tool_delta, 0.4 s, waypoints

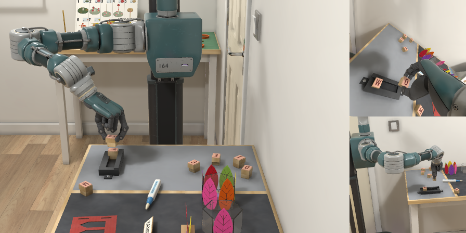R -187 563 1311, 1 100 0, 98 -1 -19, 25, tips 15 26 124, 23 67 125, 6 66 125, -10 41 57, -22 41 51. Base. Camera 676, 0 36 93, 100 0 0

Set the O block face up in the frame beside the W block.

R539482532500501478485t501517495i499492498m500492497r500500500l501499500 B500500500
